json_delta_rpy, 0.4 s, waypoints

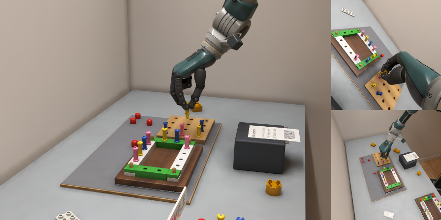R 151 -660 116, 1 -1 -100, 85 -53 1, 0, tips 15 39 124, 24 53 125, 6 54 125, -10 41 59, -22 41 53. Base. Camera 829 74 443, -60 -73 -33, -77 64 0

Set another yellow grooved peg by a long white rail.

{"arm": {"position": {"x": 67.3, "y": 70.0, "z": 0.8}, "rotation": {"roll": 0.1, "pitch": -1.1, "yaw": -6.9}, "thumb": {"thumb_x": 0.0, "thumb_y": 7.4, "thumb_z": -2.5}, "index": {"index_x": -0.9, "index_y": -3.1, "index_z": -1.0}, "middle": {"middle_x": -0.2, "middle_y": -4.2, "middle_z": -1.8}, "ring": {"ring_x": -0.1, "ring_y": 0.9, "ring_z": -2.0}, "little": {"little_x": -0.1, "little_y": 0.8, "little_z": -1.8}}}
